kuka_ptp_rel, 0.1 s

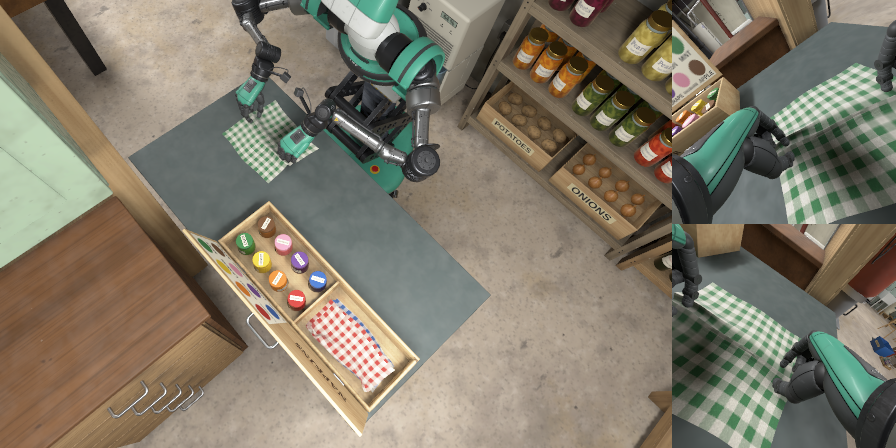R joints 75 50 -54 130 43 -86 67, 528 -102 19, 9 15 -98, 100 1 9, 9, tips 15 30 124, 15 65 125, 6 43 74, -10 40 66, -22 39 60. L joints 86 49 -64 126 47 -82 69, 541 83 25, 8 -15 -99, -99 6 -9, 3, tips 15 -33 123, 16 -59 124, 6 -44 74, -10 -40 65, -22 -39 59. Torso joints 112. Base. Camera 973 692 1264, -29 -24 -93, -73 68 5

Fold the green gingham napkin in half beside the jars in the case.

R: PTP_REL {A1 0.30, A2 -0.50, A3 0.12, A4 -0.81, A5 1.17, A6 -0.67, A7 -0.29}
R: GRIP(0.0)
R: SET_thumb({thumb_x 0.3, thumb_y -1.3, thumb_z 0.4})
R: SET_index({index_x -0.2, index_y 0.9, index_z 0.4})
L: PTP_REL {A1 0.00, A2 -0.38, A3 0.10, A4 -0.90, A5 1.12, A6 -0.26, A7 -0.50}
L: GRIP(0.0)
L: SET_thumb({thumb_x -0.3, thumb_y 3.4, thumb_z 0.9})
L: SET_index({index_x -0.8, index_y -3.9, index_z 1.0})
